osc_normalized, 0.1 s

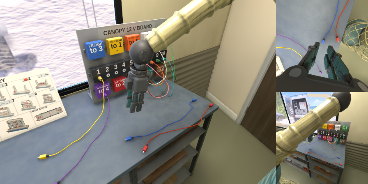R 619 -143 1045, 6 16 -99, -96 26 -1, 26. Camera 230 162 1439, 64 -54 -55, -66 -75 -3

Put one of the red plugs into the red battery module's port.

[-0.097, 0.003, -0.118, -0.001, -0.012, 0.154, 0.53]
